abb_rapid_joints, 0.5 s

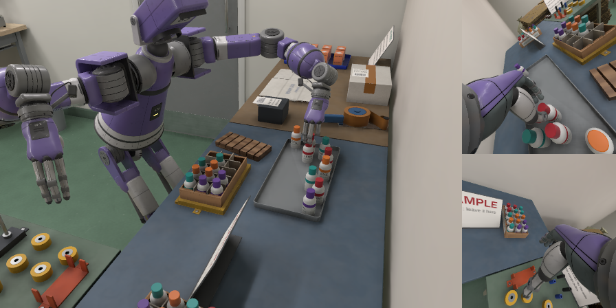R joints 125 112 -66 114 -100 86 -150, 330 -540 273, 0 0 -100, 86 -50 0, 96, tips 15 -12 123, 21 106 124, 4 106 125, -13 107 122. L joints 124 51 -106 77 129 -59 -62, 571 217 103, 0 0 -100, -26 97 0, 28, tips 15 -26 125, 23 -68 125, 7 -69 125, -10 -41 66. Torso joints 405. Base. Camera 1017 -839 741, -51 68 -53, 81 59 -2
T_ROB_R: MoveAbsJ [124.5,111.8,-66.2,114.5,-99.6,86.4,-149.6], vmax, fine, tool0;
T_ROB_R: g_MoveTo 96.0;
T_ROB_R: Set_thumb [15.0,-12.0,123.1];
T_ROB_R: Set_index [21.1,105.6,124.2];
T_ROB_R: Set_middle [4.0,106.3,125.3];
T_ROB_R: Set_ring [-12.5,106.7,121.6];
T_ROB_L: MoveAbsJ [124.4,50.8,-105.6,77.2,128.7,-58.9,-61.7], vmax, fine, tool0;
T_ROB_L: g_MoveTo 27.6;
T_ROB_L: Set_thumb [15.1,-25.9,124.6];
T_ROB_L: Set_index [23.5,-68.3,125.4];
T_ROB_L: Set_middle [6.5,-68.7,125.4];
T_ROB_L: Set_ring [-9.9,-40.6,66.3];
Set_torso [405.3];
Set_base [0.0,0.0,0.0];

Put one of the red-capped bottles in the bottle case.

T_ROB_L: MoveAbsJ [122.5,50.6,-105.3,76.7,128.4,-57.8,-62.7], vmax, fine, tool0;
T_ROB_L: g_MoveTo 3.5;
T_ROB_L: Set_thumb [15.3,-29.5,123.8];
T_ROB_L: Set_index [23.5,-58.9,125.5];
T_ROB_L: Set_middle [6.5,-63.6,125.6];
T_ROB_L: Set_ring [-9.8,-40.6,66.4];
Set_base [0.0,-0.1,0.0];
